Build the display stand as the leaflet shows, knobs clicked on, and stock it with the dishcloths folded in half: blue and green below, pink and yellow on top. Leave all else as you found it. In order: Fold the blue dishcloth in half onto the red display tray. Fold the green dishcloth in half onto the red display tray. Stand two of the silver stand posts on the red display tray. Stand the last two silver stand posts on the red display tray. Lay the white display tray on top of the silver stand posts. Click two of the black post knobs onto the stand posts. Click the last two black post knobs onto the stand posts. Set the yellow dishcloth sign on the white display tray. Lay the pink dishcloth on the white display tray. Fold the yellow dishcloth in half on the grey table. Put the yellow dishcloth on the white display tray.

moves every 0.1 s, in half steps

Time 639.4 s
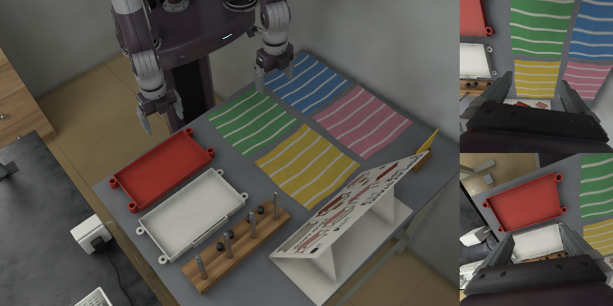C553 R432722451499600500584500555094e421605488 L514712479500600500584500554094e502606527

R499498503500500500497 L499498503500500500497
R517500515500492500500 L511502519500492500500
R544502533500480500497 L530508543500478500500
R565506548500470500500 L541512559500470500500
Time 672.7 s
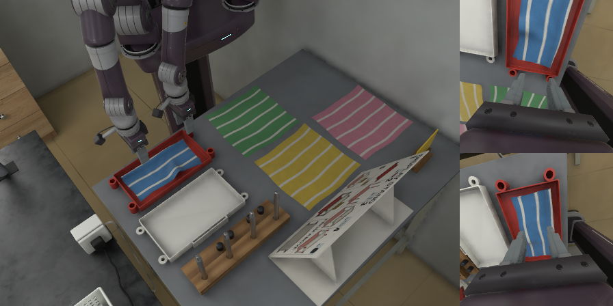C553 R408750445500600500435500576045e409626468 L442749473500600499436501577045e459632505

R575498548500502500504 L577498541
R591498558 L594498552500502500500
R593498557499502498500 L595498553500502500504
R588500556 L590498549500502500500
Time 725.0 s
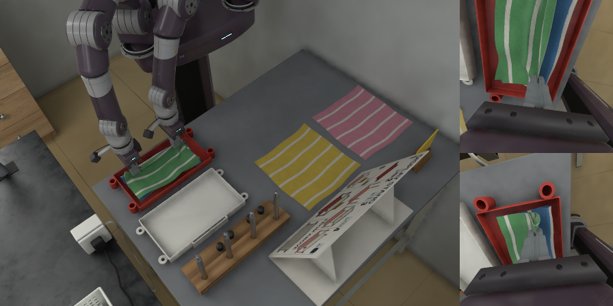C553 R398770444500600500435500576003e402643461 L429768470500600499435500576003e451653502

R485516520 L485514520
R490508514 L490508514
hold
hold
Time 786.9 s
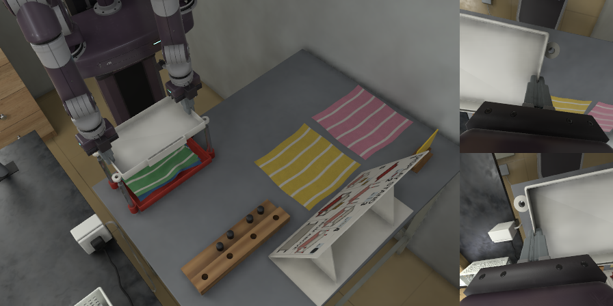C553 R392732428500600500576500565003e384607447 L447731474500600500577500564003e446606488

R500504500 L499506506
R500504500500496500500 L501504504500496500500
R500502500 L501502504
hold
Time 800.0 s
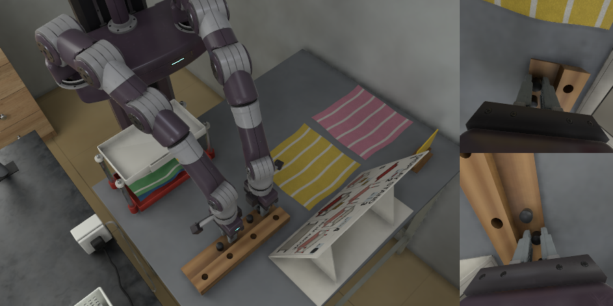C553 R474778387500600500435500576021e436672420 L500776408500600500565500424020e485664448

R497472502 L498472501
R498462501 L498462501
R495458503 L499458503
R491446504 L496446505
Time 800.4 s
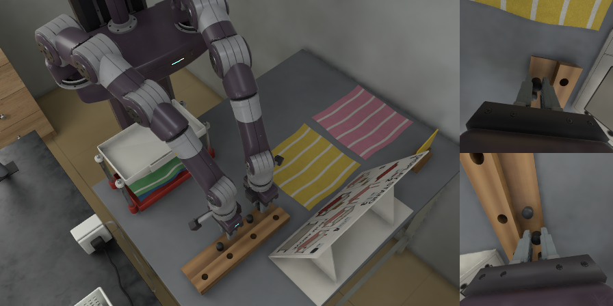C553 R474771387500600500435500576021e437664420 L500769408500600500565500424020e485657448

R483436504 L492436510
R473422507 L486422519
R461414510 L481412528
R450408513 L478408535
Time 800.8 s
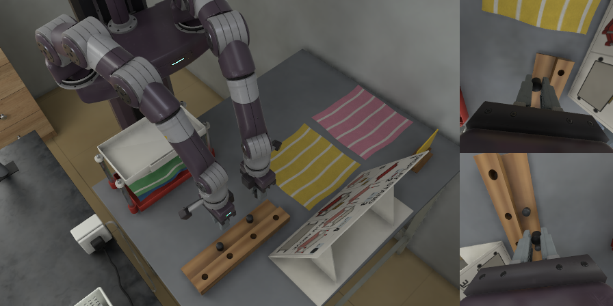C553 R470756388501600500435501576021e435645420 L498754411501600499565499424020e484639450

R446410513 L474410540
R444422514 L472422541
R443434515 L472434541
R438446516 L472448544
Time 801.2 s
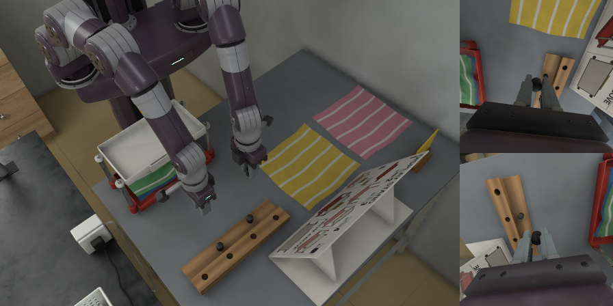C553 R458739390501600500435501576021e427626422 L492737419501600499565499424020e480621455

R435456518 L470456545
R425460522 L465462548
R419462524 L460464552
R413466526 L458466556
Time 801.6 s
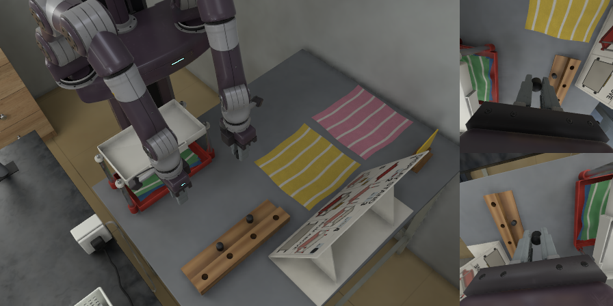C553 R444731394501600500435501576021e418613424 L486729429501600500565499424020e476611461

R410470528 L458470558
R411474530498502501500 L456474560
R414478530 L455480558
R417484531 L457484557
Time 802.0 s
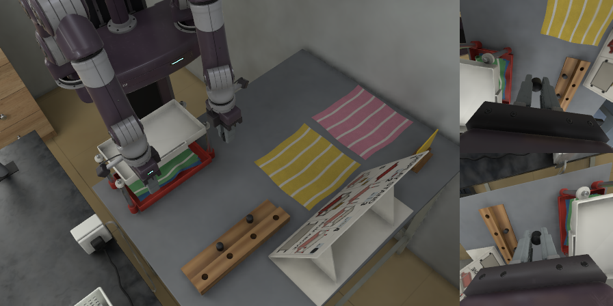C553 R425725400501600499436502577021e407604427 L476724441501600500565499424020e470602468

R422492532 L459490557
R430496532 L461496556
R436500530 L462500553
R440504529 L463504552
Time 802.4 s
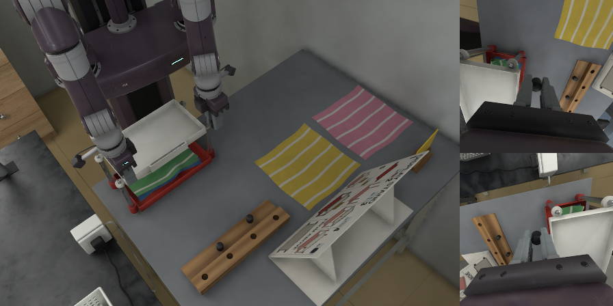C553 R410724406501600499436501577021e399600429 L468723452500600500565500424020e465599472

R441508531 L463506552
R444512531 L464510554
R450514530 L466512550
R469510519e489504495 L477510533e484508509
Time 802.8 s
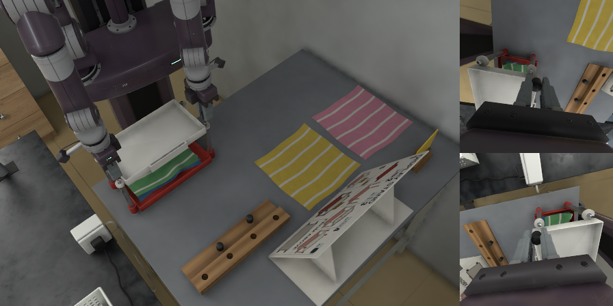C553 R399726413501600500436501577021e393600429 L461725463500600500565500424020e460599473

hold
hold
R501498502501500502500
hold
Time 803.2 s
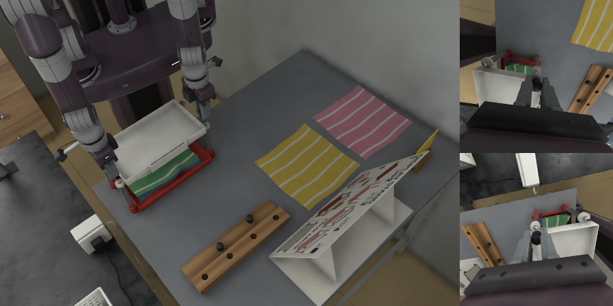C553 R398727413500600500436500576021e392601429 L459726464500600500565500424020e459599474

hold
R500506500 L501506504
R502514499 L502514506e503512483
R504518499 L503518505e504516481
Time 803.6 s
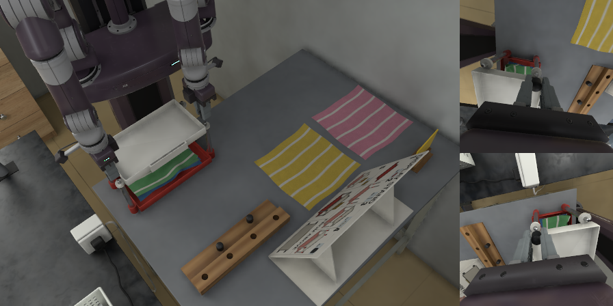C553 R398728413500600500436500577021e393602427 L460727465500600500565500424020e460601472

R504518499 L504518502e504516481
R503516501e502518499 L502518503e502516479
R499514503e500516500 L499516503e502516482
R499514503 L499514503e500516490
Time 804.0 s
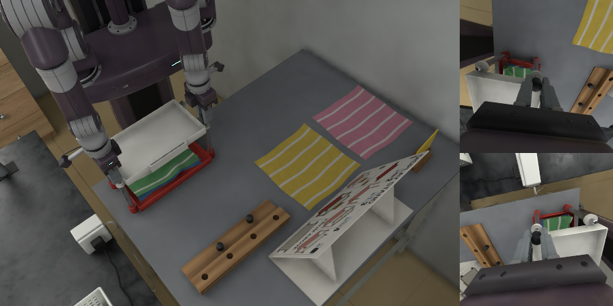C553 R398732413500600500436500576021e394606426 L460731465500600500565500424020e460605468

R499514503 L499514503
R499512503 L499512503
R499510503 L499510503
R500508500 L501508502
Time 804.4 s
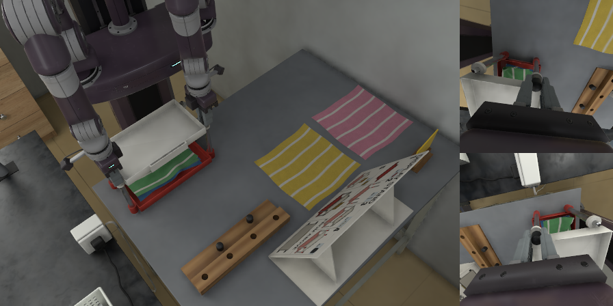C553 R398735413500600500436500577021e394608424 L460734465500600500565500424020e460607466

R500506500 L501506502
R499502503 L499504503
hold
hold
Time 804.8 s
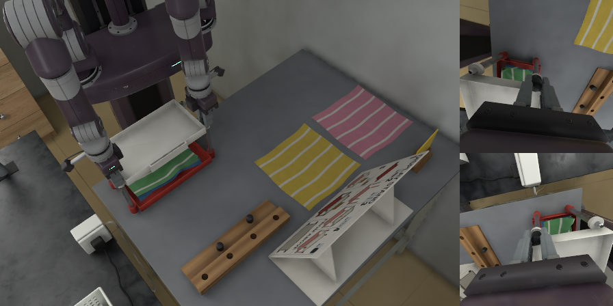C553 R398736413500600500436500577021e395609424 L460735465500600500565500424020e460609465

hold
hold
hold
R502498503 L501500504
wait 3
R499500503 L501500502
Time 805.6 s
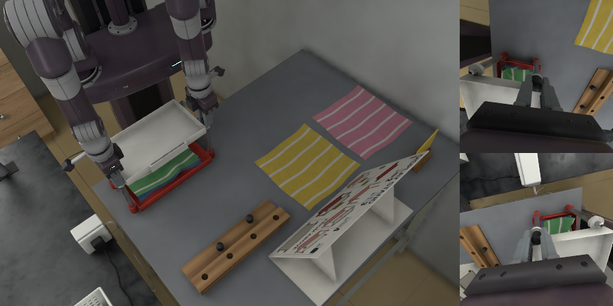C553 R398736413500600500436500577021e395609424 L460735465500600500565500424020e461609465

R499504503e503504491 L501504502
R499506503e506504484 L499506503e502504496
R500506500e505504487 L499506503
R499506503e505506487 L501506502e501504502
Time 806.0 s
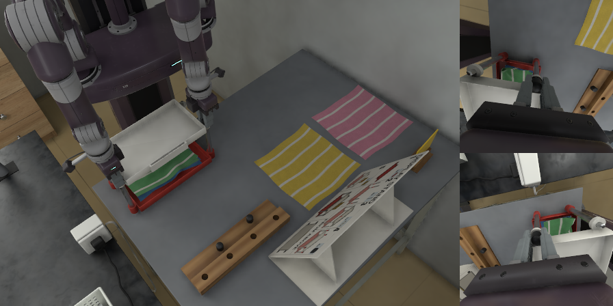C553 R398738413500600500436500577021e396610421 L460737465500600500565500424020e461610465

R499504503e505504487 L499506503e501506494
R499508503e505508487 L499508503e501506494
R501510502e502508492 L499510503e499510491
R499510503
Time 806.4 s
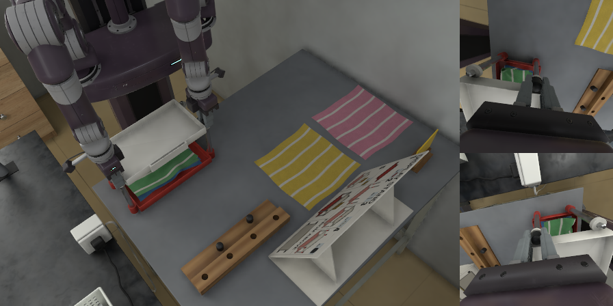C553 R398738413500600500436500577021e396611420 L460737465500600500565500424020e461611464

hold
L501508502
hold
hold
R501506502 L501506502
